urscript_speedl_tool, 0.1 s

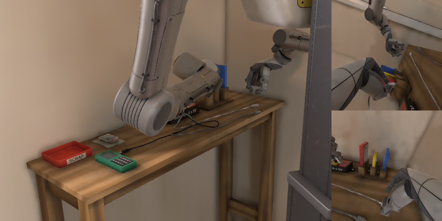R 309 394 1362, -30 94 -18, -51 0 86, 5, tips 17 35 122, 19 66 123, 6 47 79, -11 44 70. L 120 347 1285, -12 72 68, -71 42 -57, 0, tips 17 -43 133, 18 -60 134, 7 -49 68, -11 -46 60. Base. Camera 449, -1 31 95, 100 4 0

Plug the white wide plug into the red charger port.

speedl(in_tool([-0.075, 0.025, 0.022, -0.02, -0.47, -0.01]), a=5) # right
rq_move(239) # right
set_thumb([0.003, -0.017, 0.011]) # right
set_index([0.001, 0.021, 0.013]) # right
set_middle([0.000, 0.000, 0.000]) # right
set_ring([0.000, 0.000, 0.013]) # right
speedl(in_tool([-0.068, 0.039, 0.034, -0.61, 0.02, 0.24]), a=5) # left
rq_move(255) # left
set_thumb([0.000, 0.000, 0.000]) # left
set_index([0.000, 0.010, -0.010]) # left
set_middle([0.000, 0.000, 0.000]) # left
set_ring([0.000, 0.000, 0.000]) # left
set_base([0.000, 0.000, 0.00])
